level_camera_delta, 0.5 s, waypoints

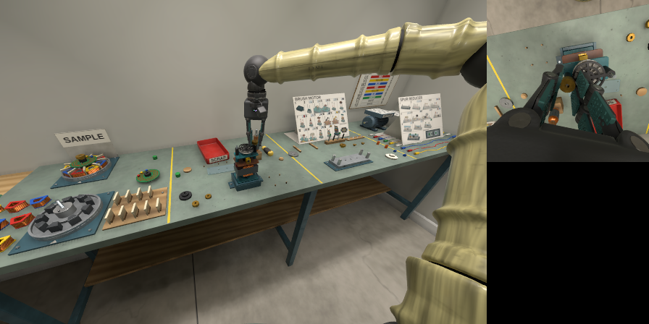R 46 269 578, 1 100 -1, -99 1 13, 24. Base. Head -15 33. Camera 478, 0 54 84, 100 0 0

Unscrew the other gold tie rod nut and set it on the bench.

R499502502500374501476 B500500500 E499500
